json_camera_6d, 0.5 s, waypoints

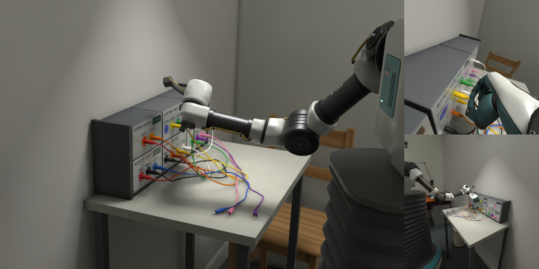R -56 -15 1634, -37 75 54, 40 -40 82, 0, tips 17 38 107, 19 51 108, 6 44 69, -10 40 61, -21 39 55. Base. Camera 621, 2 -95 -30
{"arm": {"position": [-0.056, -0.015, 1.634], "rotation": [-0.835, -0.528, 0.156, 0.404, -0.396, 0.825], "gripper": 0.000, "thumb": [0.017, 0.038, 0.107], "index": [0.019, 0.051, 0.108], "middle": [0.006, 0.044, 0.069], "ring": [-0.010, 0.040, 0.061], "little": [-0.021, 0.039, 0.055]}, "base": [0.000, 0.000, 0.000]}

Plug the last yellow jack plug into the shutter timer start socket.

{"arm": {"position": [-0.064, -0.017, 1.635], "rotation": [-0.833, -0.532, 0.152, 0.403, -0.394, 0.826], "gripper": 0.000, "thumb": [0.019, 0.050, 0.100], "index": [0.021, 0.040, 0.101], "middle": [0.006, 0.045, 0.064], "ring": [-0.010, 0.041, 0.058], "little": [-0.021, 0.040, 0.052]}, "base": [0.000, 0.000, 0.000]}
